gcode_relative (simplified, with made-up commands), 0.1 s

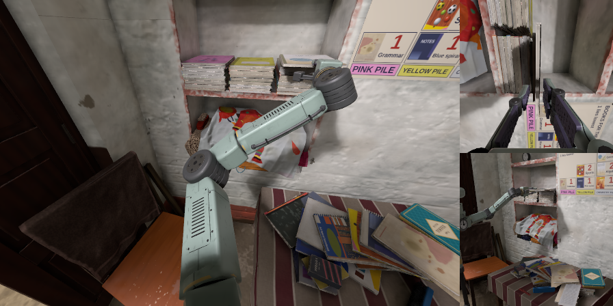R 872 -296 708, 97 -24 1, -1 0 100, 25. Base. Head 0 36. Camera 243 0 816, 81 0 -59, 0 -100 0

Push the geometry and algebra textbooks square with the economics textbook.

G91 G1 X1.5 Y-0.1 Z0.3 A0.0 B-0.1 C1.8 S0.0
